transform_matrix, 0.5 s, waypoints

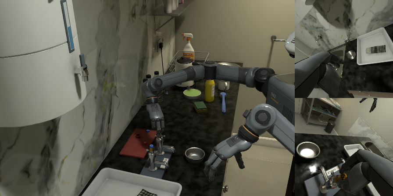R 623 -254 1025, 0 1 -100, -2 100 1, 15, tips 16 31 123, 25 61 125, 6 62 124, -14 43 56. L 523 307 1208, 0 0 -100, -100 0 0, 96, tips 17 13 122, 29 -106 123, 6 -107 125, -18 -107 121. Base. Camera 890 1052 1895, -14 -88 -46, -98 19 -5
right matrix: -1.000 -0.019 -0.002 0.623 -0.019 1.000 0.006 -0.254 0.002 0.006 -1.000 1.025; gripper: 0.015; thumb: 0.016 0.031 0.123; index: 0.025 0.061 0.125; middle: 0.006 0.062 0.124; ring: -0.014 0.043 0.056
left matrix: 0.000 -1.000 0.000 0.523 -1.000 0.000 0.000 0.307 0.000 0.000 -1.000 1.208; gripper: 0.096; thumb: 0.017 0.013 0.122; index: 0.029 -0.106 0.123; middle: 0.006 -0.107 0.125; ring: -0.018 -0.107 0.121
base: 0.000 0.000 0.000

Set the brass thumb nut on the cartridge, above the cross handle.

right matrix: -1.000 -0.019 0.006 0.622 -0.019 1.000 0.003 -0.252 -0.006 0.003 -1.000 1.019; gripper: 0.000; thumb: 0.017 0.037 0.121; index: 0.025 0.057 0.123; middle: 0.006 0.060 0.123; ring: -0.013 0.042 0.056
left matrix: 0.000 -1.000 -0.001 0.523 -1.000 0.000 0.000 0.307 0.000 0.001 -1.000 1.208
